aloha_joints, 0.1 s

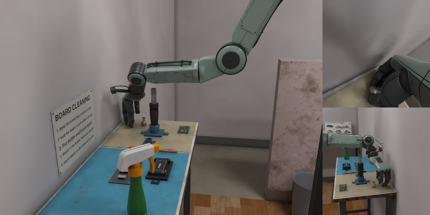R joints -13 19 67 -34 -69 67, 669 35 19, -1 0 -100, 69 -73 -1, 18, tips 19 35 149, 31 72 150, 8 72 150, -13 49 78. Torso joints 791. Camera -5 1041 457, 44 -85 -30, -89 -46 -2
[-0.221, 0.330, 1.162, -0.586, -1.197, 1.171, 0.15, 0.019, 0.035, 0.149, 0.031, 0.072, 0.150, 0.008, 0.072, 0.150, -0.013, 0.049, 0.078, 0.791]

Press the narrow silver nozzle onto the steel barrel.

[-0.222, 0.325, 1.190, -0.586, -1.215, 1.158, 0.02, 0.020, 0.044, 0.147, 0.030, 0.068, 0.149, 0.008, 0.068, 0.149, -0.013, 0.049, 0.074, 0.791]
